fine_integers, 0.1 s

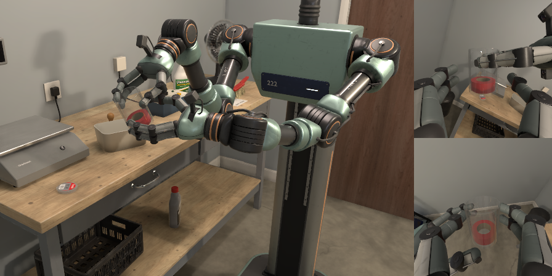R 712 -167 1279, 84 5 -53, -2 -99 -12, 54, tips 0 -36 145, 12 34 147, -12 35 146. L 705 -136 1256, 22 -97 6, -92 -18 35, 88, tips 0 53 145, 12 -52 147, -12 -52 146. Camera 1330 404 1535, -79 -48 -38, -53 85 2
71195,-16679,127933,-26640,1169,-14628,5390,0,-3610,14527,1151,3442,14668,-1151,3538,14634,70491,-13594,125553,14267,-7702,11337,8781,0,5309,14517,1151,-5189,14654,-1152,-5173,14649

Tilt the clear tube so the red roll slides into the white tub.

71384,-19077,127148,-26346,1029,-15043,3891,0,-2574,14351,1152,2497,14447,-1151,2788,14526,69744,-10714,125131,14248,-7705,11326,8883,0,5318,14519,1152,-5263,14643,-1152,-5216,14646
